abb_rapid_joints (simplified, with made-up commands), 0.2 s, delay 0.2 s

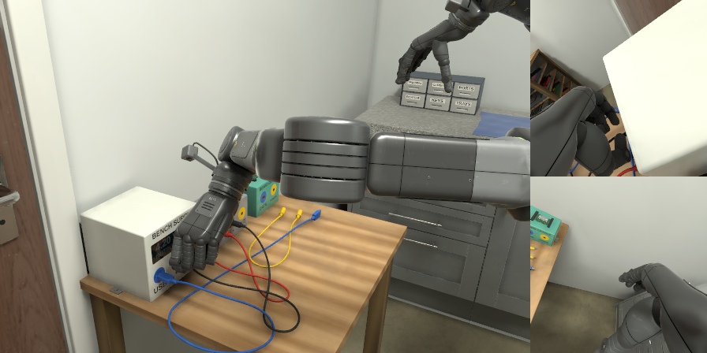R joints 127 29 -80 112 -94 98 -98, 434 -56 303, 0 0 -100, 100 0 0, 96, tips 15 -12 123, 21 106 124, 4 106 125, -13 107 122, -28 104 102. L joints 113 60 -122 87 67 -100 138, 486 522 45, 5 10 -99, 35 -93 -8, 5, tips 17 -33 106, 18 -62 108, 7 -44 74, -10 -41 66, -22 -39 60. Torso joints 207. Base. Camera -91 867 501, 69 -61 -39, -66 -75 1
T_ROB_R: MoveAbsJ [127.0,29.4,-80.4,112.1,-93.7,98.0,-98.1], v10, fine, tool0;
T_ROB_R: g_MoveTo 96.0;
T_ROB_R: Set_thumb [15.0,-12.0,123.1];
T_ROB_R: Set_index [21.1,105.6,124.2];
T_ROB_R: Set_middle [4.0,106.3,125.3];
T_ROB_R: Set_ring [-12.5,106.7,121.6];
T_ROB_R: Set_little [-28.1,104.4,102.2];
T_ROB_L: MoveAbsJ [113.1,59.6,-121.9,87.2,67.2,-99.8,138.5], v10, fine, tool0;
T_ROB_L: g_MoveTo 5.2;
T_ROB_L: Set_thumb [17.5,-32.6,106.3];
T_ROB_L: Set_index [17.9,-62.0,107.5];
T_ROB_L: Set_middle [6.7,-43.6,74.3];
T_ROB_L: Set_ring [-9.6,-40.7,65.5];
T_ROB_L: Set_little [-21.5,-38.8,59.6];
Set_torso [207.3];
Set_base [0.0,0.0,0.0];

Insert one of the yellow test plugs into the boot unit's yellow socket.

T_ROB_R: MoveAbsJ [126.7,29.5,-80.5,112.1,-93.9,97.8,-98.1], v20, fine, tool0;
T_ROB_R: Set_thumb [14.9,-12.0,123.1];
T_ROB_L: MoveAbsJ [119.3,64.9,-119.3,103.7,65.5,-105.3,135.3], v400, fine, tool0;
T_ROB_L: g_MoveTo 18.8;
T_ROB_L: Set_thumb [16.5,-20.9,106.8];
T_ROB_L: Set_index [16.4,-73.7,107.5];
T_ROB_L: Set_middle [6.6,-43.7,73.7];
T_ROB_L: Set_ring [-9.7,-40.8,65.0];
T_ROB_L: Set_little [-21.1,-38.9,59.1];
Set_torso [208.4];
Set_base [0.2,0.1,0.0];
